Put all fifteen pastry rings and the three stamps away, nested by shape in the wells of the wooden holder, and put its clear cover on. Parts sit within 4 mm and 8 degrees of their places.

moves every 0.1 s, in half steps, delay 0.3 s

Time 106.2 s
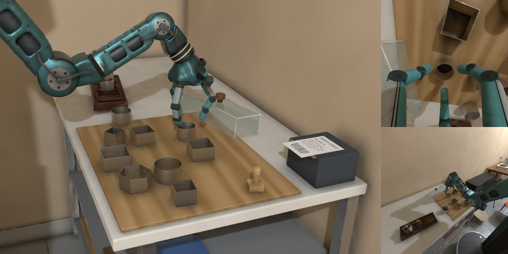C524 R500616533500600501400500492062t500461652i534520652m466520653e426582507

hold
R498524504t500505500i496498500m505497500
R496544505
R497548502
R498534501t500504500i496498500m505497500
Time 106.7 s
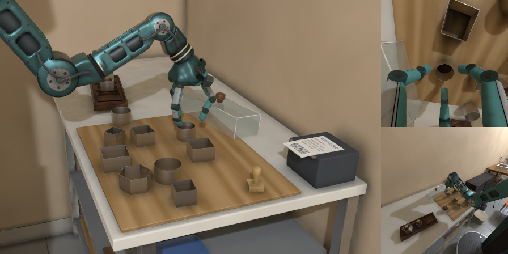C524 R500616533500600500400500492062t500461652i534520652m466520653e426582507

R500518500t500504500i496498500m505497500
Rt500504500m505497500
Rt500499500i496498500m500500499
R500500500t500501500i499499500m503498499
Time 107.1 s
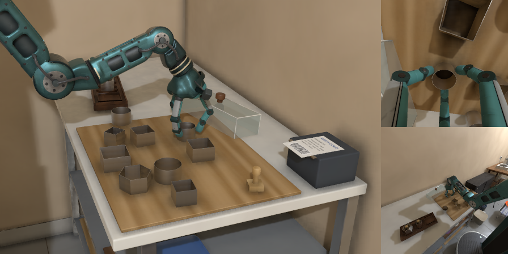C524 R500625533500600500400500493050t500467652i529517652m472516653e423583507

Rt500505498i494497498m508496497
R500498500t500508498i493496498m510494497
R500494500i493496497
R500482500
R500468500
R500452500
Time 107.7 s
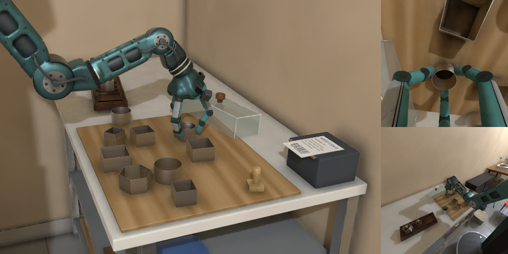C524 R500625533500600500400500492045t500469652i527516652m474515652e423584507

R500446500
R500452500498500501500
R500466500
R501482502
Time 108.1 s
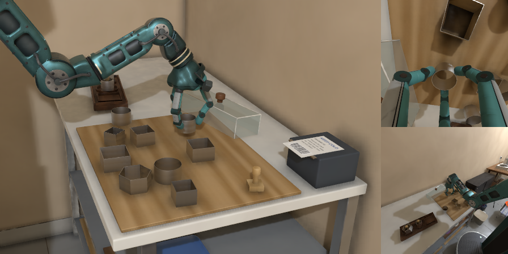C524 R500618533501600500400501492045t500469652i527516652m474515652e425583507

R500494500
hold
hold
R494484516
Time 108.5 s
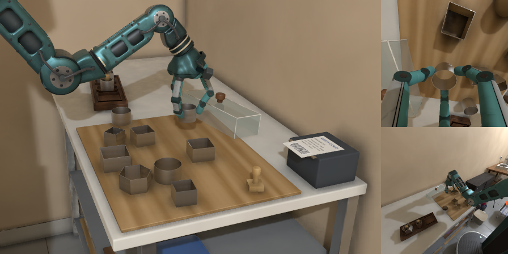C524 R500612533500600500400500492045t500469652i527516652m474515652e427581508

R489470537500496500500
R481464564500492500500
R472470585500488500500
R462482597500488500500
R456492601500488500500
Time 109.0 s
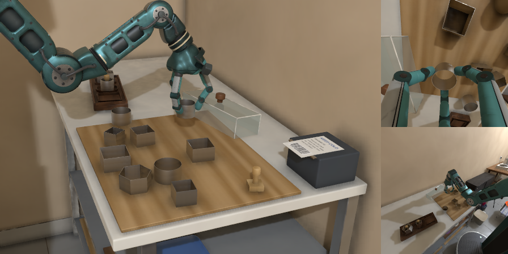C524 R499609537500600500400500491045t500469652i527516652m474515652e428580510

R451498597500488500500
R448498597502488499500
R443500593503488501500
R437500592501488502500
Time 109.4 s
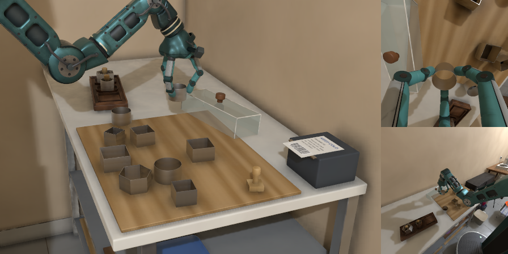C524 R492605555500600499401500483045t500469652i527516652m474515652e426578519

R435500589500488500500
R431500587500488500500
R426500583501486502500
R423498578501486502500
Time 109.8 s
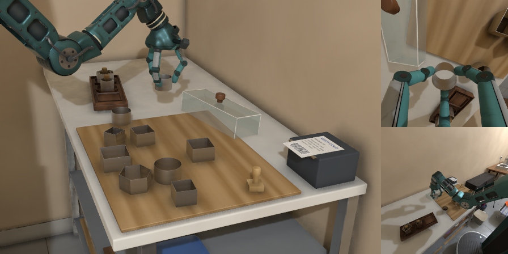C524 R480605575500600500403500475045t500469652i527516652m474515652e422576528

R420498575500488500500
R418498571502488499500
R413500568503488501500
R411500564501488502500
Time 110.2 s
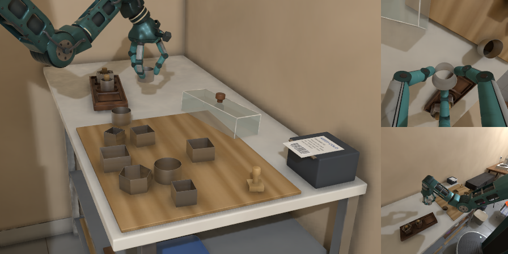C524 R465605593500600500406500466045t500469652i527516652m474515652e415574537

R413500558500490500500
R418500550500490500500
R435506536501492502500i494495498m508494497
R457510522501494502500i494495498m508494497
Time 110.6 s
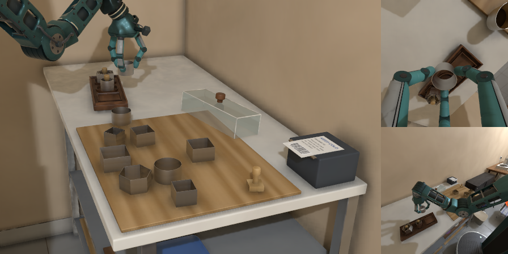C524 R447605607500600500409500458045t500469652i527516652m474515652e407572543

R481510511i494495498m508494497
Ri494495498m508494497
R500502500i494495498m508494497
R500500500i494495498m508494497
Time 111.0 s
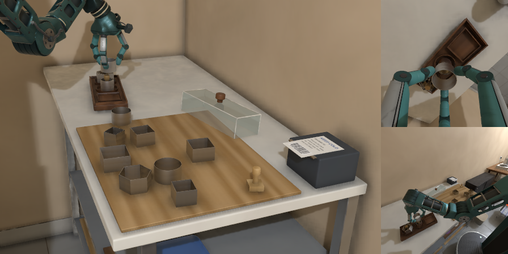C524 R434606615500600500412500453045t500469652i527516652m474515652e401571547

Ri494495498m508494497
Ri494495498m508494497
Ri494495498m508494497
Ri494495498m508494497
R500502500i494495498m508494497
R499516498i494495498m508494497
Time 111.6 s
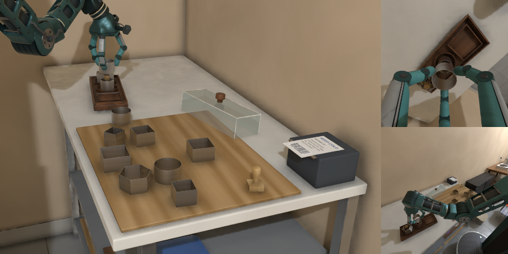C524 R433607616500600500412500452045t500469652i527516652m474515652e400571547

R496530498502500499500i494495498m507494497
R496538498i494495498m507494497
R497538499i494495498m507494497
R500538500i494495498m507494497
R500538500i494495498m507494497
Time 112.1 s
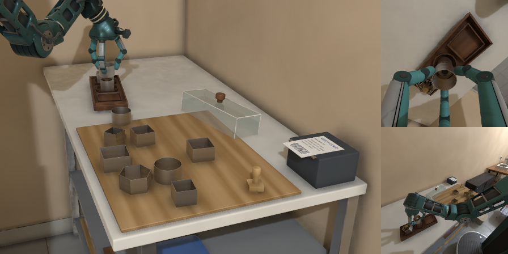C524 R432611616500600501412501452045t500469652i527516652m474515652e400572546

R502536499i494495498m507494497
R502532499i494495498m507494497
R500520500i494495498m507494497
R500508500i494495498m507494498
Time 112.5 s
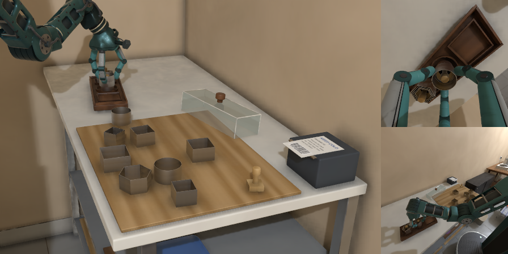C524 R432619616500600501412501452045t500469652i527516652m474515652e399574544

Ri494495498m507494498
Rt500507498i494495498m507494498
Ri494495498m507493497
Ri494495498m507493497
Rt500505499i495496499m506495498
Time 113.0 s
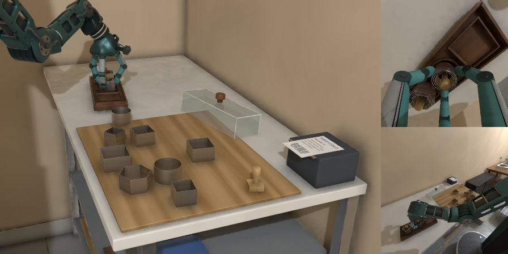C524 R432622616500600501412501452046t500468652i527516652m474515653e399574544

R500502500t500502500i498499500m502498500
R500504500t500499500i501500500m499500500
R500502500t500499500i501501500m499501500
R500498500t500498500i502501500m498501500
R500478500t500498500i502501500m498501500
R502454496t500494500i505503500m494503500
R514436481500502500500t500491500i508505500m491505500
R529432458500506500500i507504500
R544452433500508500500
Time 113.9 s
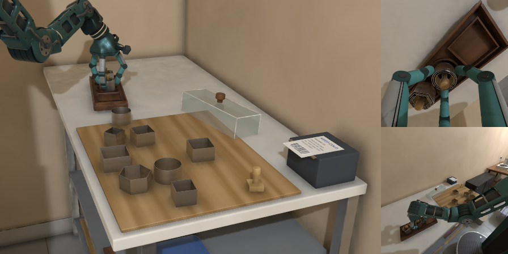C524 R432621615500600501412501452050t500466653i529517652m472516653e399574544

R551478416498510501500
R550496404498510501500
R548500401497510499500
R543500397497510499500
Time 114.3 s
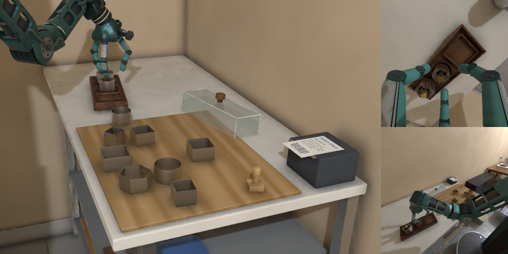C524 R438609608501600502411501455068t500458653i536521652m464521653e402576541

R538500396498512501500
R532502395498512501500
R526504397497512499500
R519516401497510499500
